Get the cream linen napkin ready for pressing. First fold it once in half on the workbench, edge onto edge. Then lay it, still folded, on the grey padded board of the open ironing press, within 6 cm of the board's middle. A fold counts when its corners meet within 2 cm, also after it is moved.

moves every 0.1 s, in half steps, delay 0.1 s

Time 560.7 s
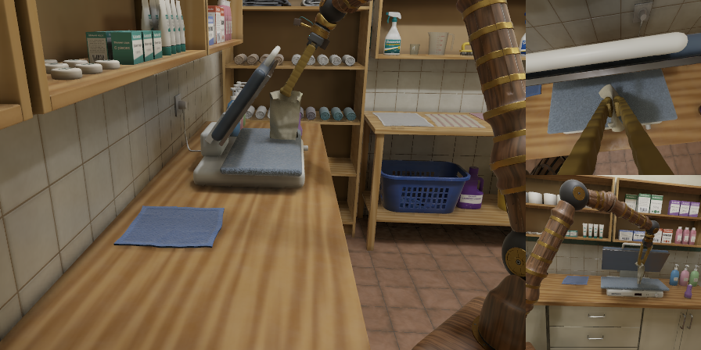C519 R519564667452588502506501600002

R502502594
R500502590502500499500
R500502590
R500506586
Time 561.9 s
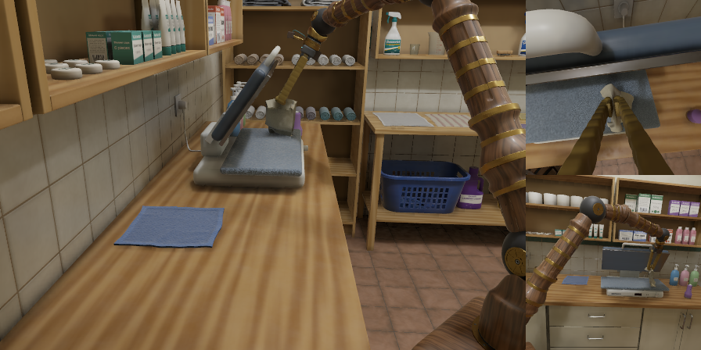C519 R515577683453588503507500600002

R487536440499500498500
R487532440
R487534440498500496500
R485534439
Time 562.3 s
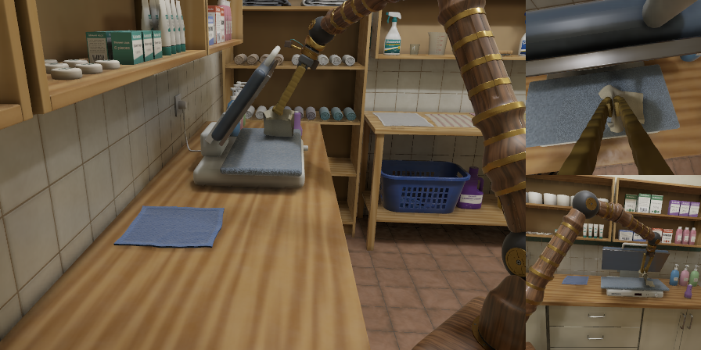C519 R512585671454589503507500600002

R486532441
R486532442499498498500
R486530442
R489528443499500498500
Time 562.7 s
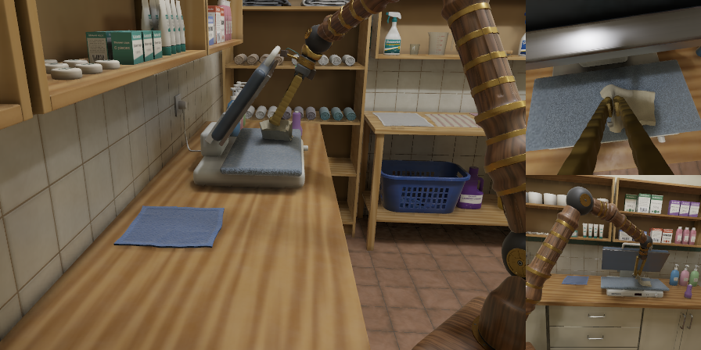C519 R509592658455589503506500600002

R488526446
R487524449
R490522454
R490520456499498498500
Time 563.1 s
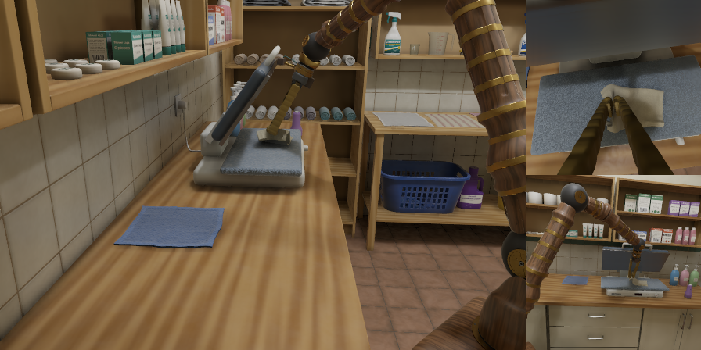C519 R506598646455589503507500600002

R492520460
R494516468
R496508482
R498502492
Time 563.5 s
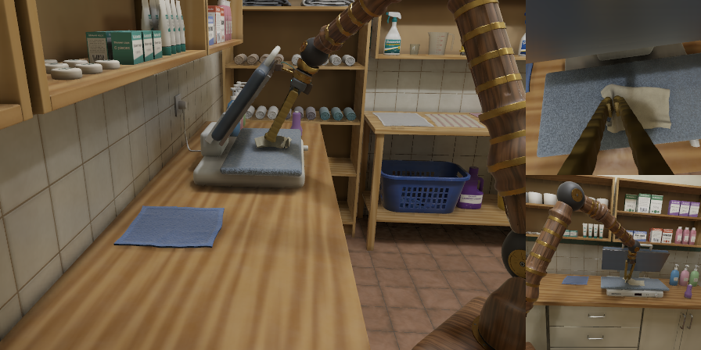C519 R505602639456590503506500600002

hold
hold
hold
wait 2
R501504506
